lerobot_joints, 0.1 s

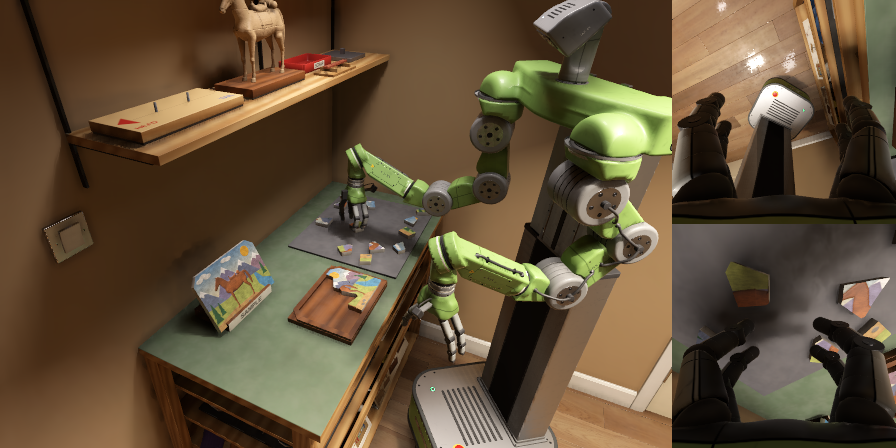R joints 36 -10 58 66 124 146 -21, 429 -432 881, 5 2 -100, -31 95 1, 64, tips 19 -40 146, 18 40 147, -18 40 146, -18 -39 147. L joints -4 -47 75 89 108 161 -129, 357 180 908, 0 0 -100, 49 -87 0, 126, tips 18 74 147, 18 -74 147, -18 -74 147, -18 74 147. Torso joints 711. Base. Camera 729 864 1680, -15 -84 -52, -98 17 1
{"right_j1.pos": 35.6, "right_j2.pos": -10.5, "right_j3.pos": 58.1, "right_j4.pos": 65.7, "right_j5.pos": 124.4, "right_j6.pos": 146.0, "right_j7.pos": -20.9, "right_grip.pos": 51, "right_thumb_x.pos": 18.6, "right_thumb_y.pos": -39.9, "right_thumb_z.pos": 146.4, "right_index_x.pos": 18.4, "right_index_y.pos": 40.4, "right_index_z.pos": 146.5, "right_middle_x.pos": -18.4, "right_middle_y.pos": 39.8, "right_middle_z.pos": 146.4, "right_ring_x.pos": -18.4, "right_ring_y.pos": -39.4, "right_ring_z.pos": 146.7, "left_j1.pos": -3.5, "left_j2.pos": -47.1, "left_j3.pos": 75.1, "left_j4.pos": 89.4, "left_j5.pos": 108.4, "left_j6.pos": 161.0, "left_j7.pos": -128.6, "left_grip.pos": 100, "left_thumb_x.pos": 18.4, "left_thumb_y.pos": 74.0, "left_thumb_z.pos": 146.6, "left_index_x.pos": 18.4, "left_index_y.pos": -74.1, "left_index_z.pos": 146.5, "left_middle_x.pos": -18.4, "left_middle_y.pos": -74.1, "left_middle_z.pos": 146.5, "left_ring_x.pos": -18.4, "left_ring_y.pos": 74.1, "left_ring_z.pos": 146.5, "t1.pos": 710.9, "forward.pos": 0.0, "left.pos": 0.0, "turn_left.pos": 0.0}

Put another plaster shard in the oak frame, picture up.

{"right_j1.pos": 40.6, "right_j2.pos": -7.9, "right_j3.pos": 56.7, "right_j4.pos": 62.5, "right_j5.pos": 126.9, "right_j6.pos": 142.5, "right_j7.pos": -29.0, "right_grip.pos": 51, "right_thumb_x.pos": 18.5, "right_thumb_y.pos": -39.6, "right_thumb_z.pos": 146.3, "right_index_x.pos": 18.4, "right_index_y.pos": 41.0, "right_index_z.pos": 146.2, "right_middle_x.pos": -18.4, "right_middle_y.pos": 40.2, "right_middle_z.pos": 146.2, "right_ring_x.pos": -18.4, "right_ring_y.pos": -40.0, "right_ring_z.pos": 146.6, "left_j1.pos": -3.6, "left_j2.pos": -47.1, "left_j3.pos": 75.2, "left_j4.pos": 89.4, "left_j5.pos": 108.3, "left_j6.pos": 161.0, "left_j7.pos": -128.6, "left_grip.pos": 100, "left_thumb_x.pos": 18.4, "left_thumb_y.pos": 74.0, "left_thumb_z.pos": 146.6, "left_index_x.pos": 18.4, "left_index_y.pos": -74.1, "left_index_z.pos": 146.5, "left_middle_x.pos": -18.4, "left_middle_y.pos": -74.1, "left_middle_z.pos": 146.5, "left_ring_x.pos": -18.4, "left_ring_y.pos": 74.1, "left_ring_z.pos": 146.5, "t1.pos": 710.9, "forward.pos": -0.1, "left.pos": 0.0, "turn_left.pos": 0.0}
